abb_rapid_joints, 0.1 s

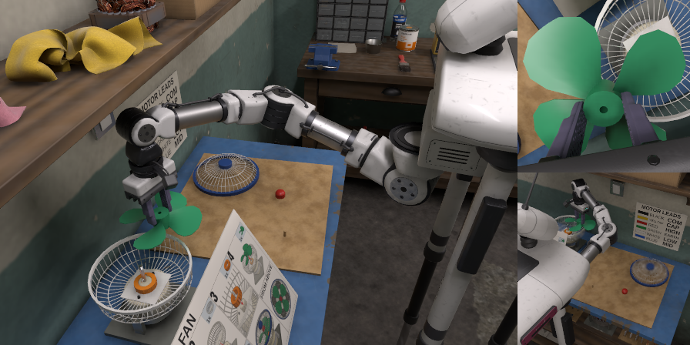R joints 13 105 -82 76 104 -101 76, 760 261 242, -1 0 -100, 19 98 0, 40. Torso joints 657. Base. Camera 284 803 850, 31 -74 -59, -93 -36 -3
MoveAbsJ [13.1,105.4,-82.0,76.0,104.0,-101.5,76.4], vmax, fine, tool0;
g_MoveTo 39.9;
Set_torso [657.3];
Set_base [0.0,0.0,0.0];

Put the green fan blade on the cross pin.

MoveAbsJ [4.4,105.4,-84.4,68.1,102.8,-100.8,79.7], vmax, fine, tool0;
g_MoveTo 0.8;
